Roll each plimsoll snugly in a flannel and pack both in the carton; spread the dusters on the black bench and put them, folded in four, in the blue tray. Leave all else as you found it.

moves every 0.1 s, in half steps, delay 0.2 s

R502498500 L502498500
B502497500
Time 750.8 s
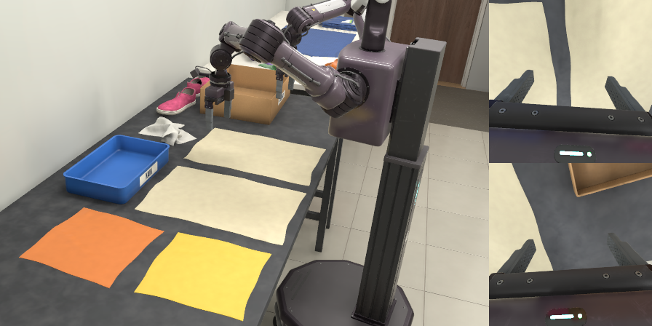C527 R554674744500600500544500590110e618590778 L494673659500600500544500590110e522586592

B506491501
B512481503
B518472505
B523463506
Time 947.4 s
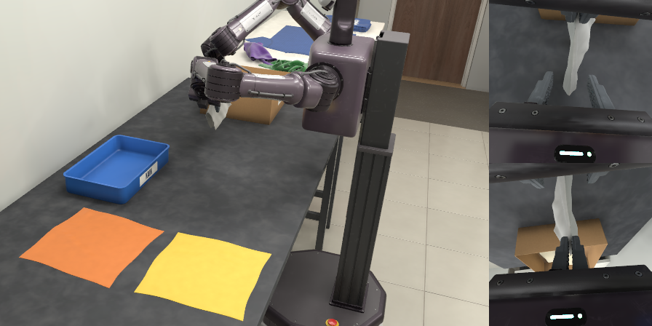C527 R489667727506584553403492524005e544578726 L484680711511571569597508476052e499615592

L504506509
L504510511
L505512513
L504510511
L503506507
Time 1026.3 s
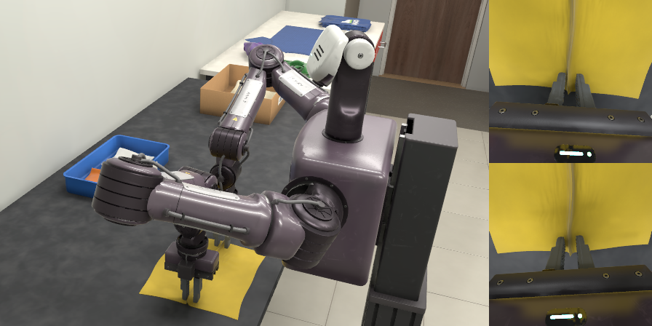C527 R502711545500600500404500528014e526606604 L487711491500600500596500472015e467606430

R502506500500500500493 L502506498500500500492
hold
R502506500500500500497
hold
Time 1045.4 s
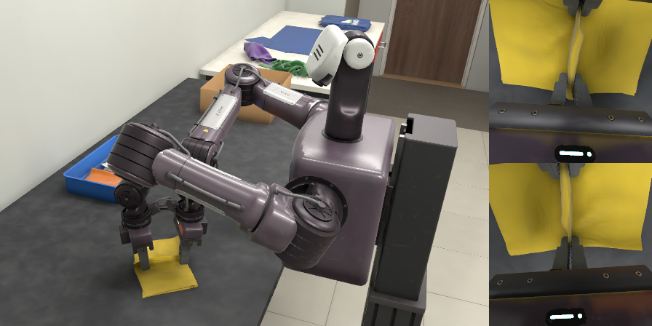C527 R479711525490599497470500595004e511615591 L456711518510599503530500405011e469602454

R504498499 L502500500
R504490499 L502492500
R504480499 L502480500
R502470500e504480497 L502468498
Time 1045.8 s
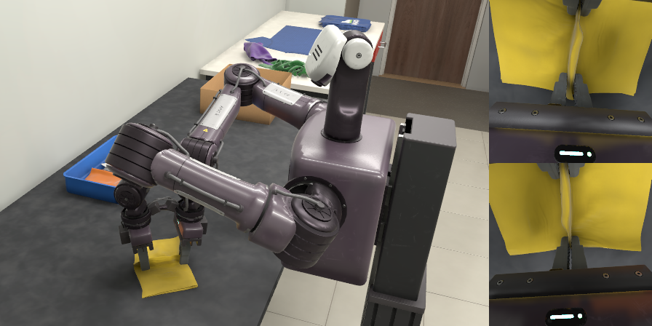C527 R479711525490599497470500595004e511615591 L456711518510599503530500405011e469602453

R502462502 L502462498
R504458499 L502458500
R502456500 L502456500
R502454500e509464494 L502454498
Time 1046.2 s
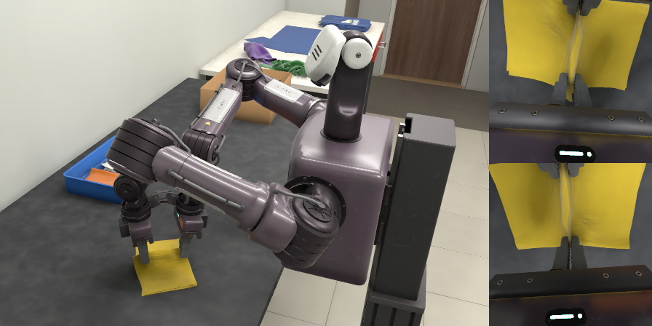C527 R479705525490599497470500595004e512611591 L456705518510599503531500405010e470599452

R502452500e512452489 L502452500
R502450500e515456495 L502450500
R502450500500498500500 L502450498
R498450502500490500500 L500450498500492500500
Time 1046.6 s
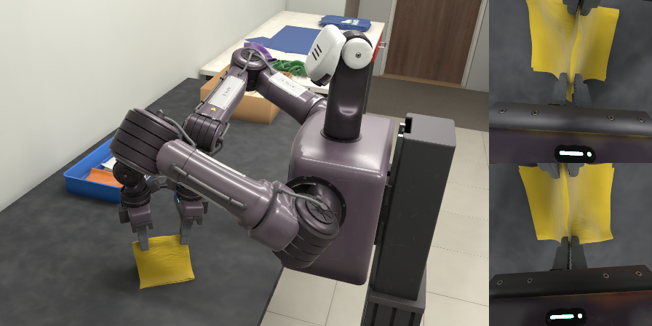C527 R479695525490599497470500595004e515603591 L456695518510599503531500405010e472593449

R493452507500482500500e518468501 L497452496500482500500
R486458511502478502500e522458496 L493458495500478500500
R484464513502476502500e520466496 L493464495500476502500
R482468514502474502500e514478499 L491468496503474504500
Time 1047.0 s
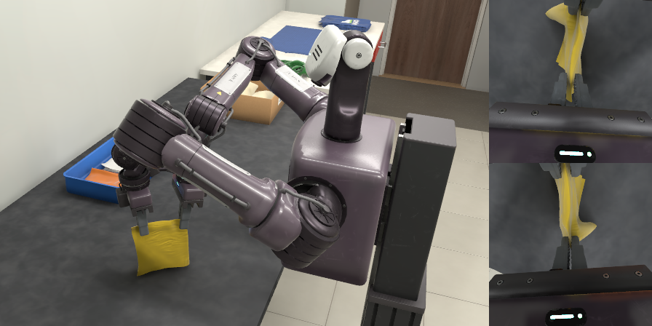C527 R478684526490599496463500593004e519596591 L456684518510599504537500407011e474589447

R480472514503474504500 L491472498503474504500
R478476514505474505500 L492476500503474504500
R478476514505474505500 L492476500505472505500e504494487
R478476512503472506500 L489476498505472505500
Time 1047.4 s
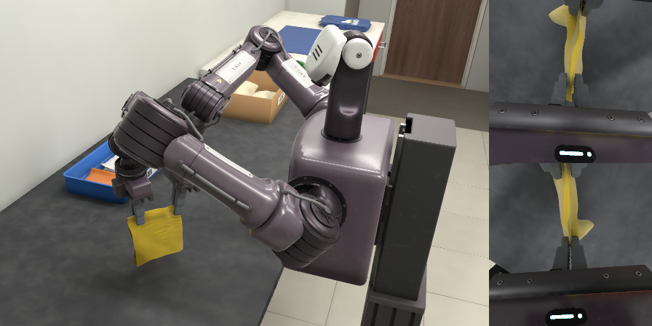C527 R474677529490599496448498586004e523590591 L454677517507600507552502414011e475587443

R476478513503472506500 L489478498503474506500
R472480515505474505500 L488480500503474506500
R472482515505474505500 L488482502505472505500
R470482516505472505500 L488482502505472503500
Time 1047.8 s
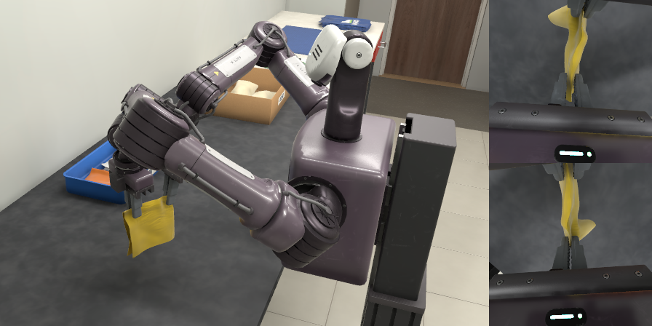C527 R468672532486599496430493571003e525588591 L451672517501599511570507429011e476586439

R469482516503472506500 L486484501503474504500
R469486516503474506500e500490490 L486486501503474506500
R467490517505474505500 L486488503505472505500
R465490517505472505500 L484490503505472505500
